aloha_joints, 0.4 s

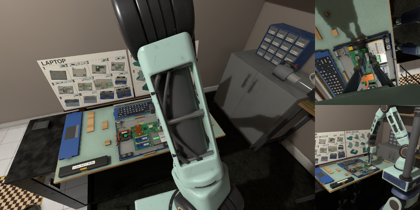R joints -27 28 -31 125 25 33 65, 419 2 74, 0 -1 -100, -100 -5 0, 11. Torso joints 409. Base. Camera -2 117 686, 68 -16 -72, -23 -97 0
[-0.477, 0.484, -0.540, 2.178, 0.437, 0.583, 1.141, 0.08, 0.409, 0.000, 0.000, 0.000]

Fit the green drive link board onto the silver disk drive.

[-0.482, 0.499, -0.519, 2.190, 0.459, 0.560, 1.144, 0.05, 0.409, 0.000, 0.000, 0.000]
